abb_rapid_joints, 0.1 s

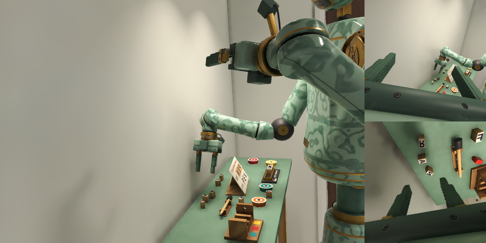R joints 27 -5 5 82 57 -122 154, 503 -163 136, 15 35 -92, -93 38 0, 56. L joints -2 55 42 112 -74 89 -82, 362 366 549, 48 -88 -7, -87 -45 -20, 110. Torso joints 485. Base. Camera 371 1058 553, 17 -97 -17, -98 -15 -9
T_ROB_R: MoveAbsJ [26.5,-4.5,4.7,82.2,57.0,-121.7,154.5], vmax, fine, tool0;
T_ROB_R: g_MoveTo 55.8;
T_ROB_L: MoveAbsJ [-2.0,54.6,41.8,112.2,-74.5,89.1,-82.2], vmax, fine, tool0;
T_ROB_L: g_MoveTo 110.0;
Set_torso [485.1];
Set_base [0.0,0.0,0.0];

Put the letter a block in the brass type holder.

T_ROB_R: MoveAbsJ [25.3,-2.8,2.9,76.2,53.0,-110.6,147.6], vmax, fine, tool0;
T_ROB_L: MoveAbsJ [-2.0,54.6,41.8,112.1,-74.5,89.2,-82.3], vmax, fine, tool0;
Set_base [0.0,-0.2,0.0];
